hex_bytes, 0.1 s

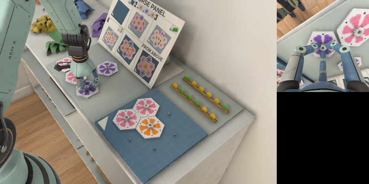R -216 745 731, -1 100 1, 35 -1 94, 16, tips 0 -15 147, 14 8 146, -14 8 147. Base. Camera 776, 0 73 68, 100 1 0

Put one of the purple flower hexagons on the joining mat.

8008007F9800800800FF2800800800800800800800800800800800800
